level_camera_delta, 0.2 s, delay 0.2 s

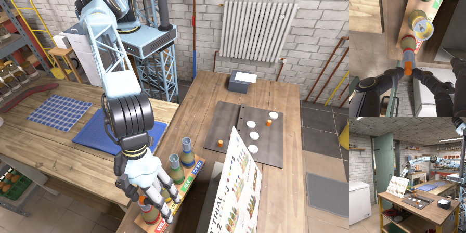R -142 552 195, -9 96 -27, 95 0 -31, 14, tips 0 -19 176, 30 98 175, 0 18 178, -30 97 176. Base. Camera 776, -6 74 67, 100 8 0

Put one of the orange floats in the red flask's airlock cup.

R500502500500500500486t500504498i500500500m500493498r500500500 B500500500
